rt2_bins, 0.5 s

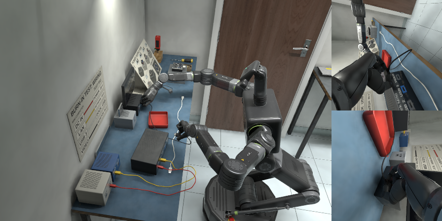R 760 -231 35, 68 1 -74, -1 100 0, 8, tips 18 31 106, 18 63 108, 6 46 63, -10 43 55, -22 42 51. L 486 113 103, 67 -7 -74, 11 99 0, 8, tips 19 -30 107, 18 -62 108, 7 -45 63, -10 -43 56, -22 -42 50. Base. Camera 415 1170 1112, 10 -78 -62, -99 -15 2

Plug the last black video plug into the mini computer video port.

0 129 128 129 127 128 128 236 127 110 138 125 144 139 128 128 128 128 128 128 128 128 128 127 128 128 128 128 128 255 128 128 128 128 128 128 128 128 128 128 128 128 128 128 128 128 128 128
